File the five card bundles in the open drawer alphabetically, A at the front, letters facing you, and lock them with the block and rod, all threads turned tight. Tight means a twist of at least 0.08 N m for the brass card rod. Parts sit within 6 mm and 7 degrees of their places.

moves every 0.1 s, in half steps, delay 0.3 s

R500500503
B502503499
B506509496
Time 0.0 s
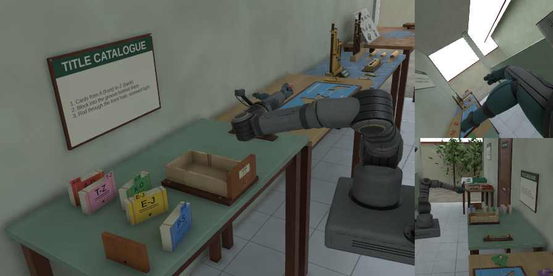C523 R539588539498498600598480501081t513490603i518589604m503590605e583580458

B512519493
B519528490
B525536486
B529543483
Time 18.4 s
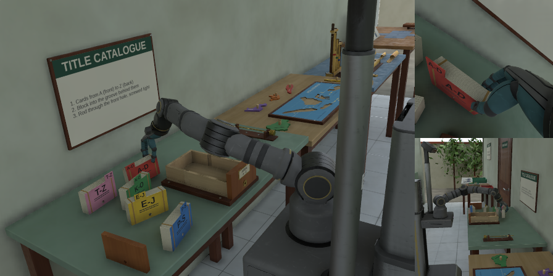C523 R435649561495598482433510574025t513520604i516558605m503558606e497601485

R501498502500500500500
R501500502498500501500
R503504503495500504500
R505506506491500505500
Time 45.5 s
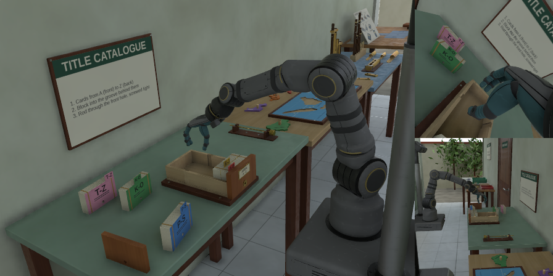C523 R477625532486599508416484551044t513511604i518567605m504567605e563561466

R370526478509494516500e398568474
R370530478508496512500e398580474
R371534479506496510500e400592478
R377538479
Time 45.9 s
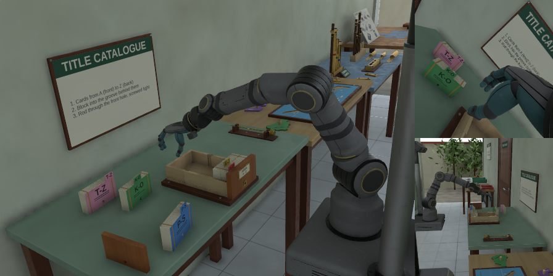C523 R456627529474596514416471546044t513511604i518567605m504567605e550566465

R396536484
R419530485
R450520491
hold
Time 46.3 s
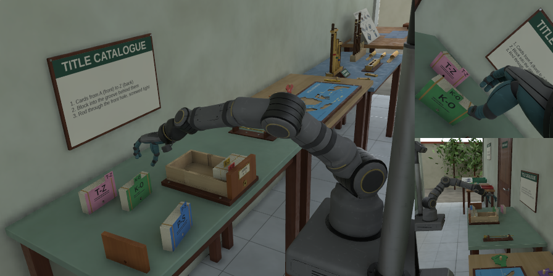C523 R436633526470594516417466544044t513511604i518567605m504567605e534579461

hold
R497500500
hold
hold
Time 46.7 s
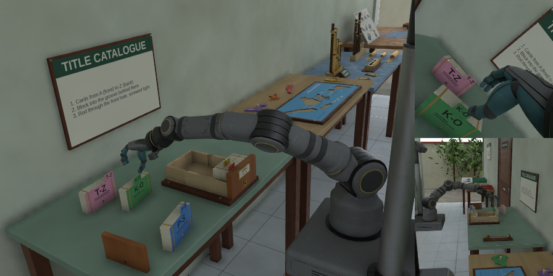C523 R428636525469594516417465544044t513511604i518567605m504567605e527589461

R501522502
R500544500
R501564502e490518501
R503570500498500501500t500504500i500498500m500497500e486524496
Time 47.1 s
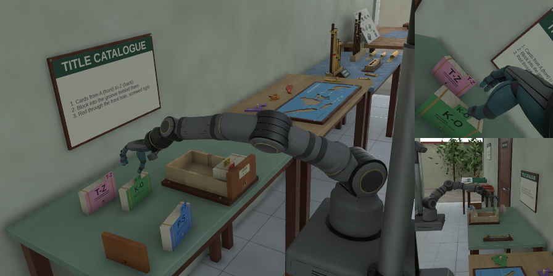C523 R428636524469594516417465543044t513511604i518567605m504567605e527589462

R501564502t500506500i500495500m500495500e485530492
R501554502e487530490
R501536502t500505500i500495500m500495500e491524492
Rt500504500i500496500m500495500e495514494
